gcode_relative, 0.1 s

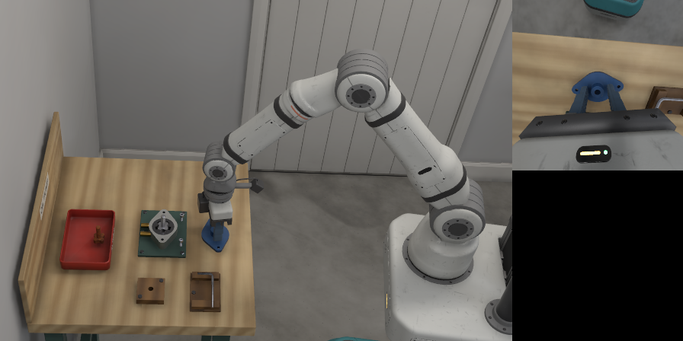R 577 -18 26, -1 0 -100, -30 95 0, 36. Camera 493 1197 1427, 1 -71 -70, -99 -10 9

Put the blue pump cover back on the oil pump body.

G91 G1 X0.4 Y0.1 Z-0.4
